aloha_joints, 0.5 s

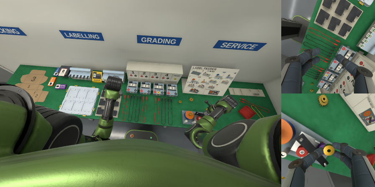R joints 47 10 80 2 -110 1, 397 -553 134, 25 -24 -94, 62 -71 34, 19, tips 0 -18 144, 12 18 146, -12 17 146. L joints -10 -11 131 -20 -85 -153, 423 199 310, 0 0 -100, 93 37 0, 38, tips 0 28 145, 12 -27 147, -12 -27 147. Torso joints 827. Base. Camera 93 5 1010, 42 4 -91, 10 -100 0
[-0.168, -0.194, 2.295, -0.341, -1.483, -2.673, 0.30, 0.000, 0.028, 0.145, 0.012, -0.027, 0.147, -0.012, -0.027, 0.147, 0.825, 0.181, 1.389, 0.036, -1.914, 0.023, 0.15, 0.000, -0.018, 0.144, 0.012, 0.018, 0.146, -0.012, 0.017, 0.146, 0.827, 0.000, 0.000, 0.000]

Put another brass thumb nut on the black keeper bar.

[-0.168, -0.194, 2.294, -0.342, -1.483, -2.673, 0.30, 0.000, 0.028, 0.145, 0.012, -0.027, 0.147, -0.012, -0.027, 0.147, 0.873, 0.332, 1.102, -0.553, -1.821, -0.937, 0.03, 0.000, -0.008, 0.141, 0.012, 0.009, 0.143, -0.012, 0.009, 0.143, 0.827, 0.000, 0.000, 0.000]
